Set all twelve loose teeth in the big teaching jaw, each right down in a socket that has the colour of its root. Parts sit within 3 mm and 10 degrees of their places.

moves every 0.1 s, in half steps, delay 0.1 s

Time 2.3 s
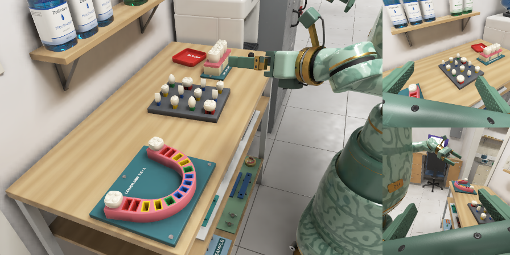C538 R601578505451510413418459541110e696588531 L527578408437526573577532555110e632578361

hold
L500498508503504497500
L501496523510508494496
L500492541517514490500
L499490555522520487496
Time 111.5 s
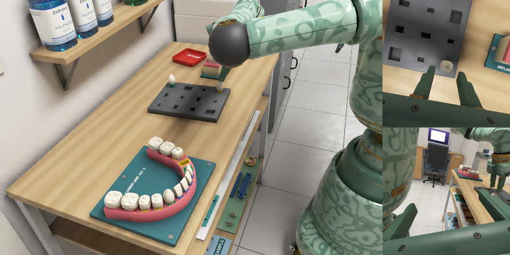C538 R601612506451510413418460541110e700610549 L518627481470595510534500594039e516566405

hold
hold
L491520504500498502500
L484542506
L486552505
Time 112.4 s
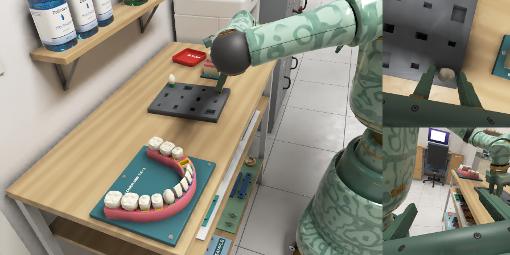C538 R601612505451510413418460541110e700610549 L515637482469595510533500594039e517571406

hold
L500498500500500500461
hold
hold
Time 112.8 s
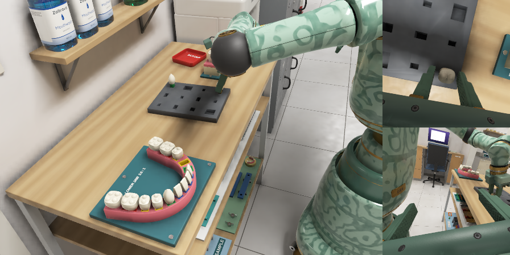C538 R601612505451510413418460541110e700610549 L515638482469595511533500594034e517572406

hold
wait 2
L500472500
L500444498
L500416492500502500500
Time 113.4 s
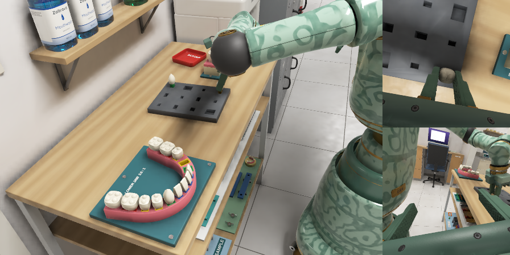C538 R601612505451510413418460541110e700610549 L515636482469595511533500594025e516571406

L498408481500504500500
L489426452500510500500
L479452423500518500500
L472478403498522500500
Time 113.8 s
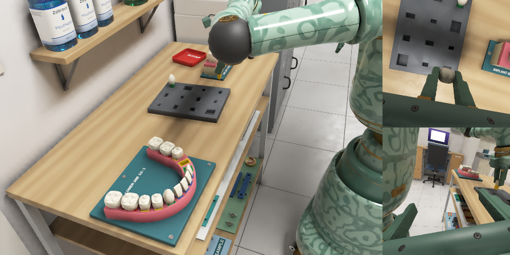C538 R601612506451510413418460541110e700610548 L514619477469594512536500593025e516562400

L472492396498522500500
L472500396498522500500
L473500399500522500500
L472500396500522500500
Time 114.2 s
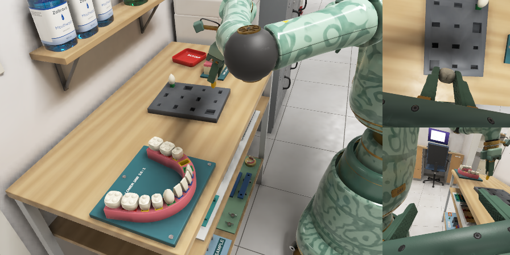C538 R601612505451510413418460541110e700610548 L508616457472595516551500586025e523559375

L472500396500522502500
L472500396498522501500
L473500397498522500500
L473498397498522500500
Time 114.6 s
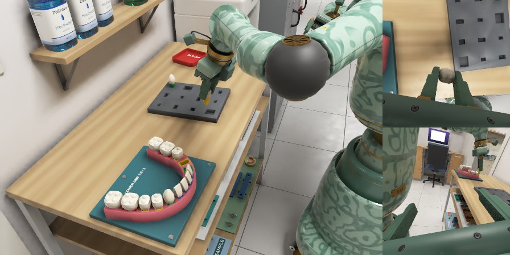C538 R601612505451510413418460541110e700610549 L502617435475594521564500577025e537556355

L473498397500522500500e568490447
L473500397500522500500
L473500397500522500500
L473500397498522501500
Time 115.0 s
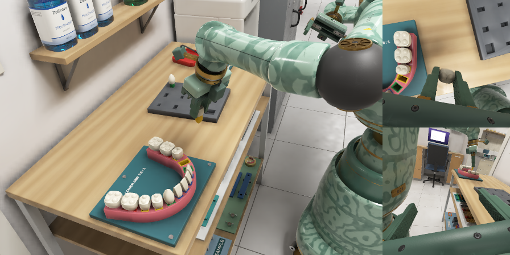C538 R601612505451510413418460541110e700610548 L496616414479594525575500566025e552553343

L474498403498522501500
L480498421498518500500
L485500443498512500500
L490500463500508500500
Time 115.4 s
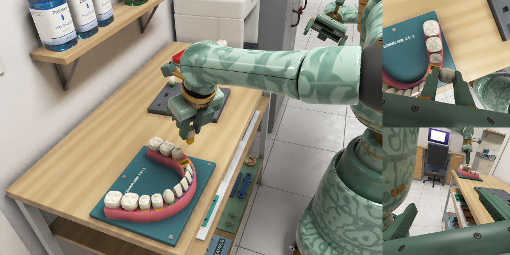C538 R601612505451510413418460541110e700610548 L491616395483595527584500554025e560551339

L494500474500506500500
L496498485
L499498494
hold
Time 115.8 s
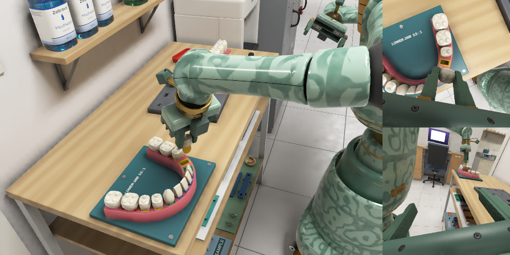C538 R601612505451510413418460541110e700610548 L489617388484595528587500550025e561550339

hold
L493520513500502502500e484512506
L487540521e474514512
L487548521500502500500e472510514
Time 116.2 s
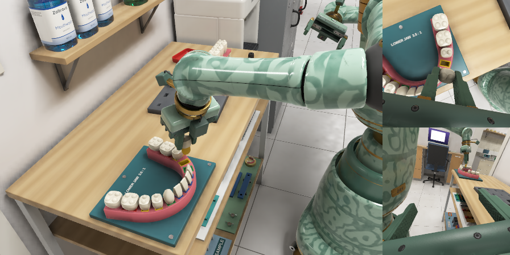C538 R601612505451510413418460541110e700610548 L488619390484595528587501549025e560551339

L493544513e481508510
L497538505e486504507
L500540500e488508505
L500536500
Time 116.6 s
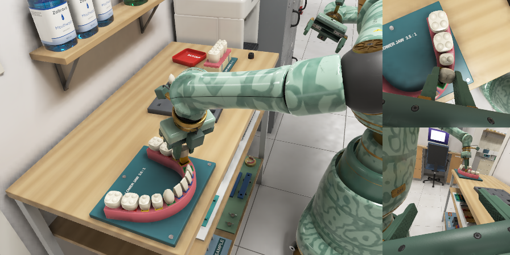C538 R601612505451510413418460541110e700611549 L487629392484595528587500549025e555553341

L500532498
L502520500
hold
L502502500
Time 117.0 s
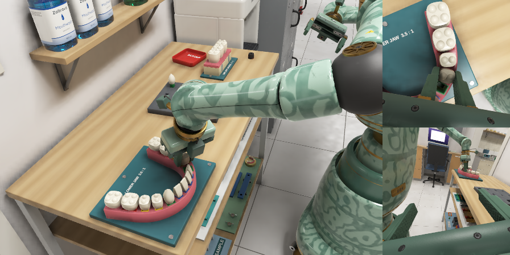C538 R601612505451510413418460541110e700610548 L487634392484595528587501549025e553554342

hold
L500502500500500500511
hold
L500500500
hold
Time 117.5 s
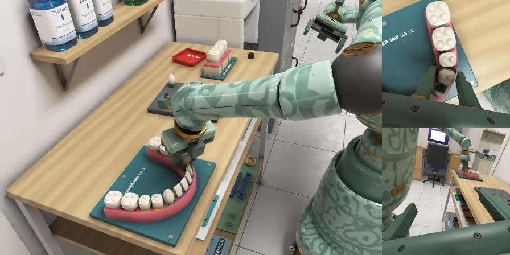C538 R601612505451510413418460541110e700610548 L487634392484595528587501549036e553554342

L502492500
L500470500
L501446504
L499432522500496500500
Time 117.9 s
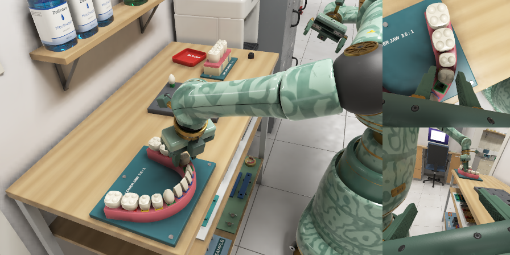C538 R601612505451510413418460541110e700610548 L487632392484595528587501549036e554553342

L497434549500490500500
L491460578500484500500
L488488600502480500500
L488506610502480500500
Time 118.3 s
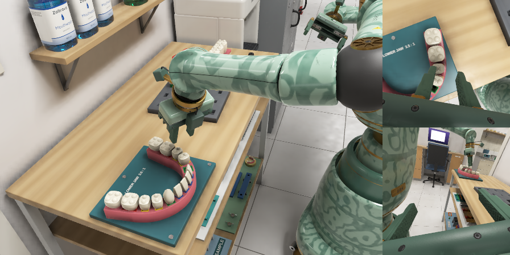C538 R601612505451510413418460541110e700610548 L486620401482595527584501554036e552552343

L488508608502480500500
L488506608501478502500
L488506608501478502500
L490506609502478500500
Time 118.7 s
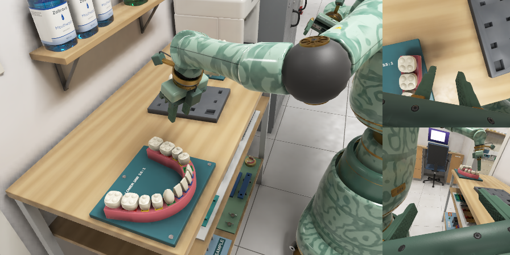C538 R601612505451510413418460541110e700610548 L484622424477594524575501567036e539555353

L491506607502478500500
L489506606501478502500
L488506608501478502500e446510594
L490506611502478500500
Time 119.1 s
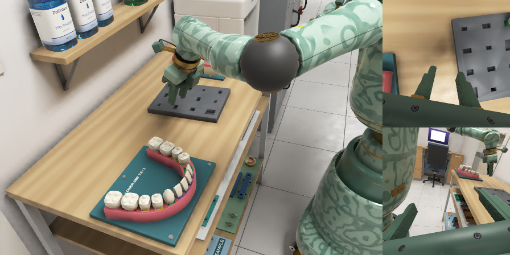C538 R601612505451510413418460541110e700610548 L481623447473594521563501577036e526559370

L490504609502480500500
L490508609502480500500
L489508606501478502500
L489506604501478502500
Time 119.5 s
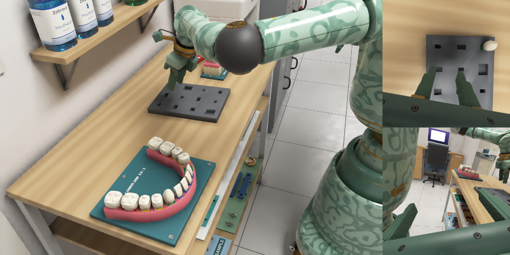C538 R601612505451510413418460541110e700610548 L479625470470594517551500586036e517561391

L491504597501480502500
L493504579502484500500
L495502554500490500500
L496500534500494500500
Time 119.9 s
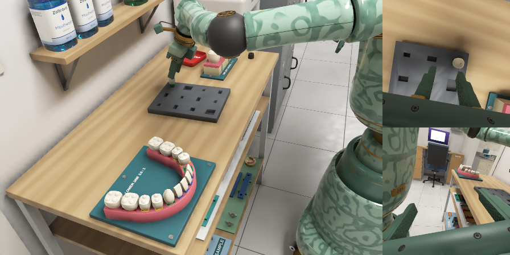C538 R601612506451510413418460541110e700610548 L477626490467594513538500593036e515564413

L498500526501496502500
hold
L501500504500498500500
hold
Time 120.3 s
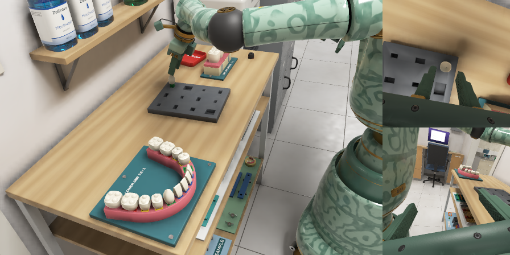C538 R601612506451510413418460541110e700610548 L477627496466593512535500594036e516564420

L500498500500500500500
hold
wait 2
L499498498
hold
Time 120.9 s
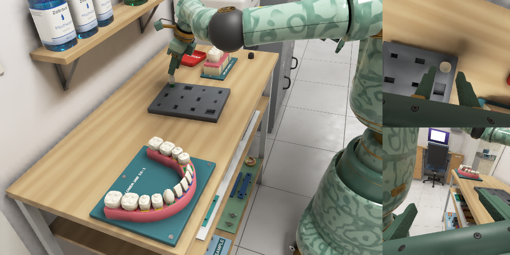C538 R601612505451510413418460541110e700610548 L477626496466593512534500594036e516564420

hold
hold
L493520502
L485540504
L486550505
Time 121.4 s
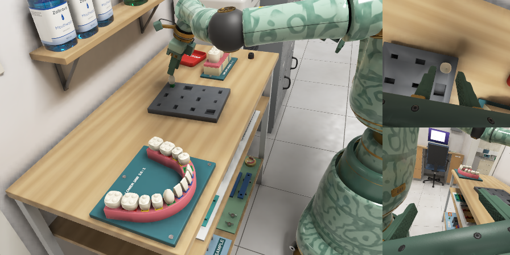C538 R601612505451510413418460541110e700610548 L476628496466593512534500594036e516565421

L495544503
L500528500
L502512499
L500502500
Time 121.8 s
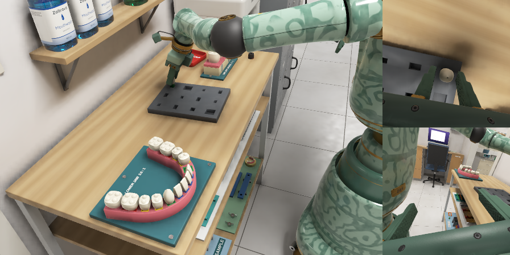C538 R601612505451510413418460541110e700610548 L474637496467594512534500594036e518570423

hold
hold
L502498500500500500464
hold
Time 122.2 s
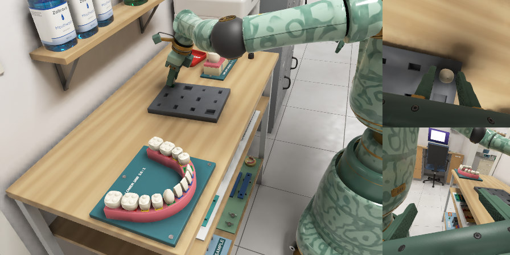C538 R601612505451510413418460541110e700610548 L474637496466593512534500594036e518570423

hold
L500500498
hold
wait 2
L500470498
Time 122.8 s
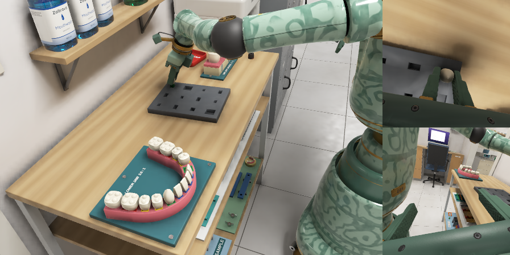C538 R601612505451510413418460541110e700610548 L474637496466593512534500594022e518570423

L500438498
L502408490502502500500
L506404475500506500500
L510426443500514500500
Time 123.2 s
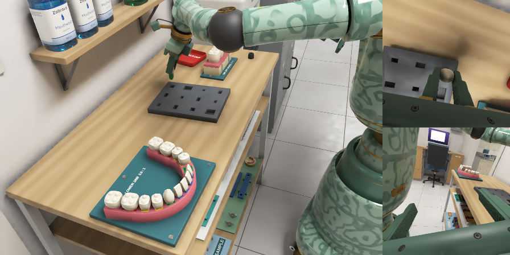C538 R601612506451510413418460541110e700610548 L474624495466593513535500594022e516564420

L513458411500522500500
L514484390500528498500
L516494384499528498500
L517500387498528500500
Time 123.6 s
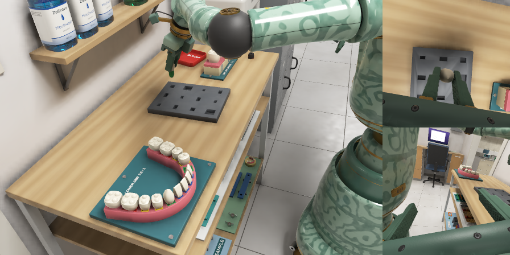C538 R601612505451510413418460541110e700610548 L477616477469593518550500587022e515559401

L519500387498528500500
L518500383500530500500
L517500387500528500500
L517502387498528500500
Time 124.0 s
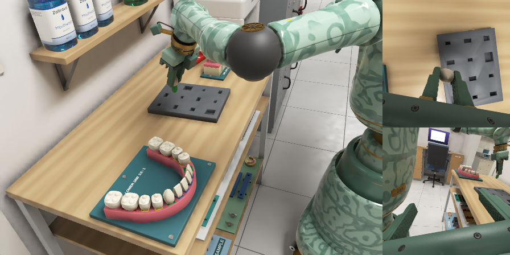C538 R601612505451510413418460541110e700610548 L480616453473593524566500575022e522558376

L519500387498528500500
L519500387500528500500
L519500387500528498500
L517500387499528498500
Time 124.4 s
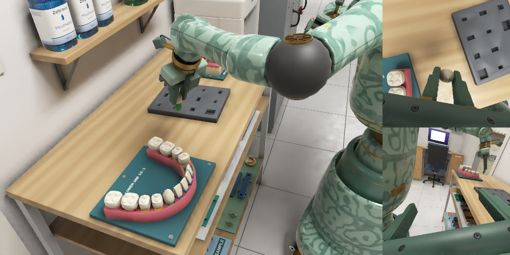C538 R601612505451510413418460541110e700610548 L484616430478593529580500560022e536555357

L517500387498528500500e567494442
L519500387498530500500
L519500389500530500500
L519500389500528500500
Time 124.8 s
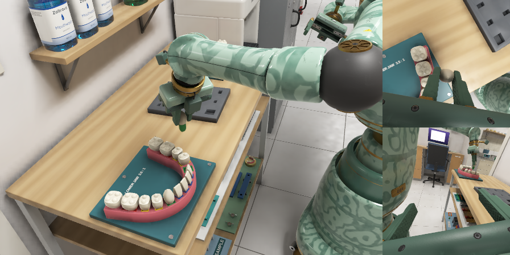C538 R601612505451510413418460541110e700610548 L487616406485593532591500542022e550554344

L517500395498526500500
L513500421498520500500
L507500444498514500500
L505500464500510500500
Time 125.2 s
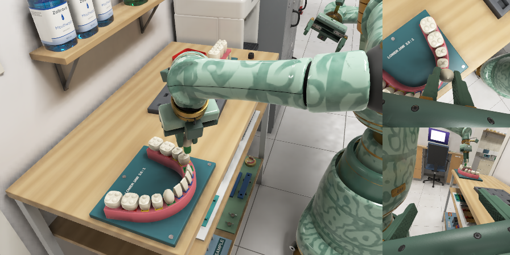C538 R601612505451510413418460541110e700610548 L490616387490593535596500527022e560551339

L505498472500508500500e509504496
L504498483
hold
hold
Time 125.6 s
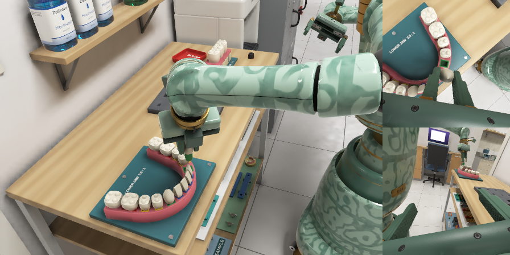C538 R601612505451510413418460541110e700610549 L491616382492593535597500523022e562552338

hold
hold
hold
L501500502
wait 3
L495514511
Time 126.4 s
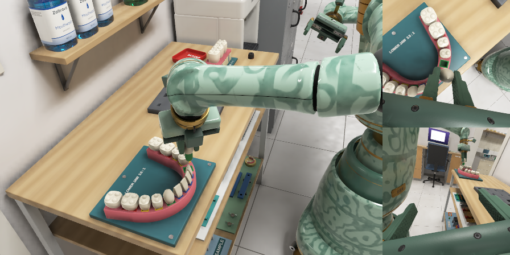C538 R601612505451510413418460541110e700610549 L491616382492593535597500523022e562552338

L490530522
L491536520498502501500
L496536509
L501534504
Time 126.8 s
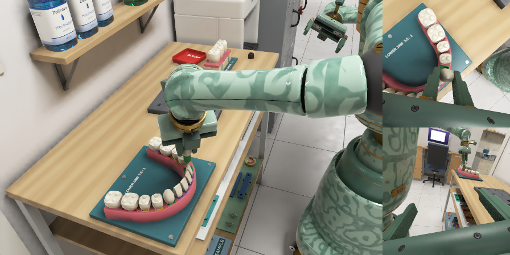C538 R601612505451510413418460541110e700610549 L489621386492594534597500522022e559552339

L502532500
L500532500
L500532500
L500530500
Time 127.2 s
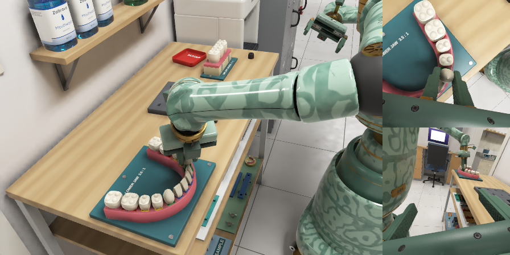C538 R601612505451510413418460541110e700610549 L489628386492594534598500522022e557553340

L500528498
L500516500
L500506500
hold
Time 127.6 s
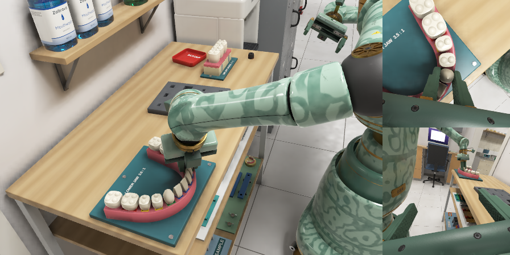C538 R601612505451510413418460541110e700610549 L490633386492594534598501522022e556554341

hold
L500504500500500500511
hold
hold
hold
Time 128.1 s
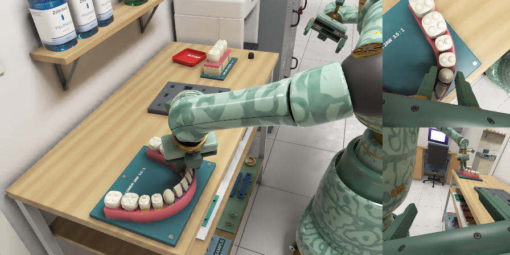C538 R601612505451510413418460541110e700610549 L490634386492594534598501522033e556554341

L502480500
L502452499e519500490
L508426500500500500518
L519406505
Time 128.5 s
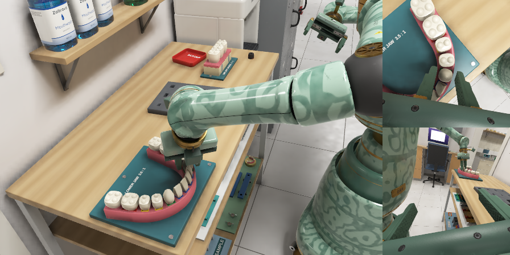C538 R601612505451510413418460541110e700610549 L490630386492594534598501522033e557554340

L539402509500500500540
L556406514500500500539e552486480
L562420515500500498530e552490482
L551438512500500498500
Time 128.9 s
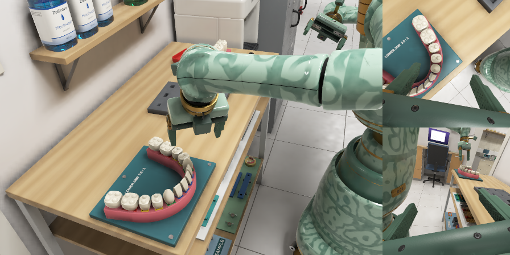C538 R601612505451510413418460541110e700610548 L497610388491594534597501522090e566550336

L533462510
L515484506
hold
hold
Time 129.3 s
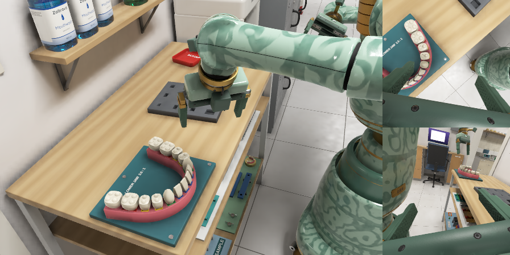C538 R601612505451510413418460541110e700610549 L504601390491594534597501522110e572549335

hold
hold
hold
hold
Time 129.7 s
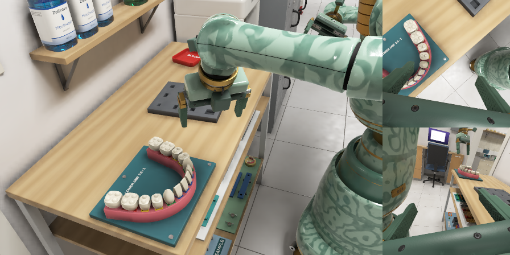C538 R601612505451510413418460541110e700610549 L504601390492594534597500522110e572549335

hold
hold
hold
hold
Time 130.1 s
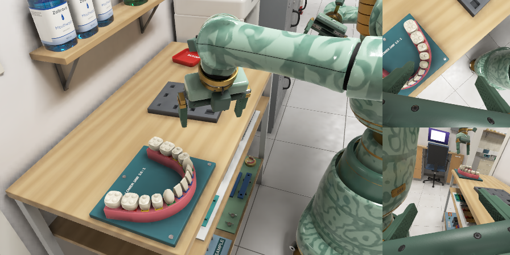C538 R601612505451510413418460541110e700610549 L504602390492594534597500522110e572549335

done
